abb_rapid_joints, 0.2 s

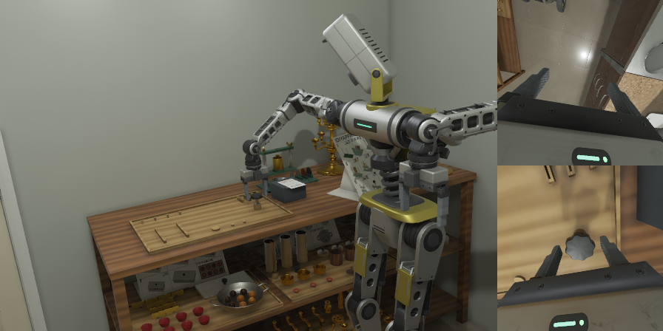R joints 24 96 -57 101 -90 57 98, 294 -508 71, 0 1 -100, -100 2 0, 72. L joints 33 114 -30 118 110 -86 15, 286 442 299, 0 0 -100, 0 100 0, 110. Torso joints 486. Base. Camera 1091 1279 774, -38 -88 -28, -90 42 -9
T_ROB_R: MoveAbsJ [24.3,96.1,-57.3,101.1,-89.8,56.8,98.1], vmax, fine, tool0;
T_ROB_R: g_MoveTo 72.1;
T_ROB_L: MoveAbsJ [33.3,113.9,-29.9,118.4,110.1,-85.6,14.9], vmax, fine, tool0;
T_ROB_L: g_MoveTo 110.0;
Set_torso [486.5];
Set_base [0.0,0.0,0.0];

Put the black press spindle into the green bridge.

T_ROB_R: MoveAbsJ [24.1,95.9,-57.5,101.0,-90.1,56.4,98.4], vmax, fine, tool0;
Set_base [0.2,0.0,0.0];
